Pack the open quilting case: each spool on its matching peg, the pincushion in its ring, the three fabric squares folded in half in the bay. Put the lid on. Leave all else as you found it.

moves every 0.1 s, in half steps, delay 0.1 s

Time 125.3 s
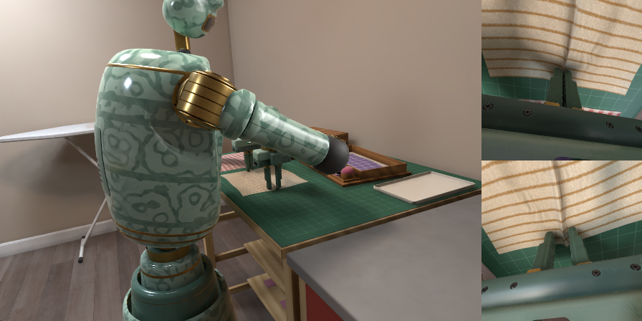C516 R520592504499600500595501531022e549550439 L503592556501600500405501470002e447547602

hold
R503504499498500499494
hold
R502504501501502498497
R502504501501502498500
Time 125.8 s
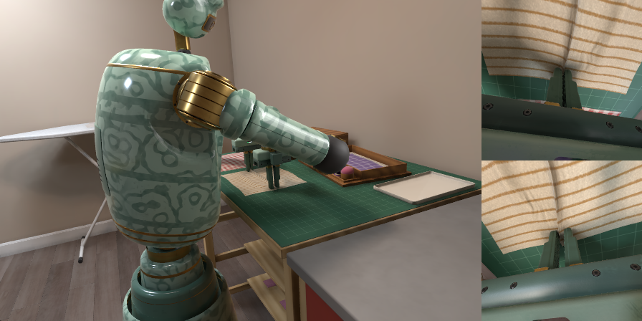C516 R520592504500600500595500531003e549550439 L503592556501600500405501470002e447547602

R500504500500500500497
hold
hold
hold
R498498499e497504501 L500496500
R498490499e499498502 L500490500
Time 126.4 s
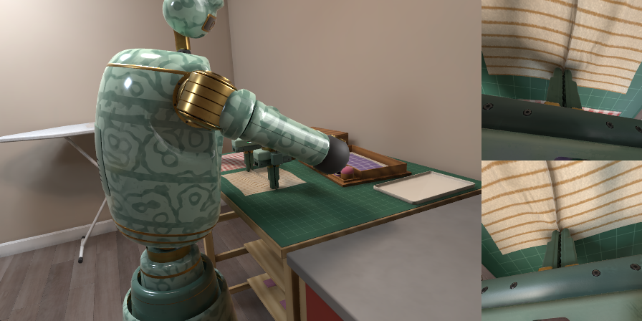C516 R520592504500600500595500531002e549550439 L503591556501600500405500470002e447547602

R500482500 L498482499
R501472498 L498474499
R500466500 L500466500
R500460500 L501460498
R498454499 L501454498502498501500
